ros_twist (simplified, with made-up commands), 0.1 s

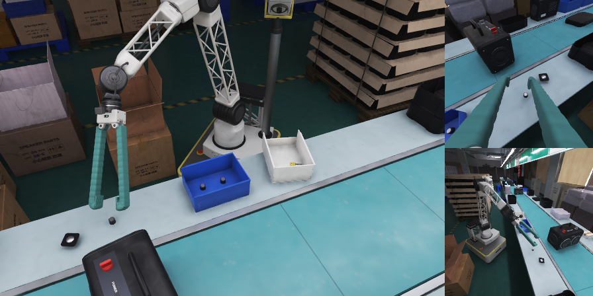R 1005 -59 126, 66 26 -71, 18 -97 -18, 72. Camera 1480 549 972, -69 -29 -67, -38 93 -1

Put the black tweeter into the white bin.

twist: {linear: {x: 0.142, y: -0.165, z: -0.055}, angular: {x: -0.24, y: -0.13, z: 0.22}}
gripper: {position: 0.072}
